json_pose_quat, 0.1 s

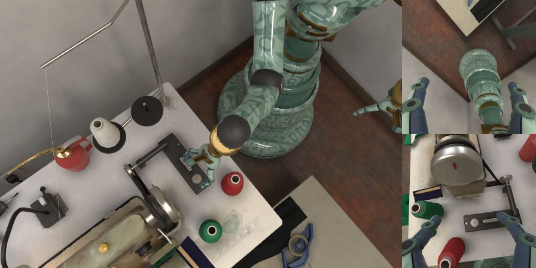R 513 -283 211, 37 -42 -83, -77 -64 -1, 61, tips 0 -36 96, 0 36 97. L 325 134 219, 0 0 -100, 0 -100 0, 83, tips 0 50 96, 0 -49 97. Camera 653 -252 1004, -28 -3 -96, -12 99 0
{"right": {"position": [0.513, -0.283, 0.211], "rotation": [0.117, 0.866, -0.406, 0.267], "gripper": 0.061, "thumb": [0.000, -0.036, 0.096], "index": [0.000, 0.036, 0.097]}, "left": {"position": [0.325, 0.134, 0.219], "rotation": [0.000, -1.000, 0.000, 0.001], "gripper": 0.083, "thumb": [0.000, 0.050, 0.096], "index": [0.000, -0.049, 0.097]}}

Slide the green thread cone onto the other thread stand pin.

{"right": {"position": [0.538, -0.251, 0.199], "rotation": [0.097, 0.892, -0.337, 0.284], "thumb": [0.000, -0.037, 0.096]}}
